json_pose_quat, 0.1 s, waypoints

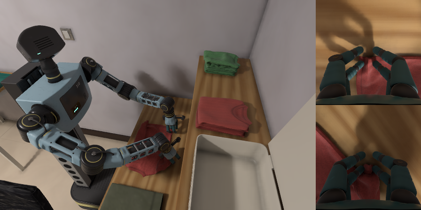R 616 -61 22, 24 24 -94, 71 -71 0, 13, tips 18 -13 131, 19 16 131, -19 16 131, -19 -17 131. L 598 139 19, 17 -2 -99, -9 -100 0, 18, tips 18 16 131, 19 -18 131, -19 -18 131, -19 18 131. Base. Camera 663 -604 921, -15 72 -67, 99 16 -5
{"right": {"position": [0.616, -0.061, 0.022], "rotation": [0.067, -0.910, -0.377, -0.160], "gripper": 0.013, "thumb": [0.018, -0.013, 0.131], "index": [0.019, 0.016, 0.131], "middle": [-0.019, 0.016, 0.131], "ring": [-0.019, -0.017, 0.131]}, "left": {"position": [0.598, 0.139, 0.019], "rotation": [0.004, 0.996, -0.043, 0.084], "gripper": 0.018, "thumb": [0.018, 0.016, 0.131], "index": [0.019, -0.018, 0.131], "middle": [-0.019, -0.018, 0.131], "ring": [-0.019, 0.018, 0.131]}, "base": [0.000, 0.000, 0.000]}

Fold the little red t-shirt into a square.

{"right": {"position": [0.617, -0.062, 0.022], "rotation": [0.066, -0.912, -0.373, -0.161], "gripper": 0.002, "thumb": [0.018, -0.006, 0.131], "index": [0.019, 0.011, 0.131], "middle": [-0.019, 0.010, 0.131], "ring": [-0.019, -0.011, 0.131]}, "left": {"position": [0.598, 0.136, 0.018], "rotation": [0.002, 0.995, -0.046, 0.087], "gripper": 0.007, "thumb": [0.018, 0.010, 0.131], "index": [0.019, -0.013, 0.131], "middle": [-0.019, -0.011, 0.131], "ring": [-0.019, 0.011, 0.131]}}
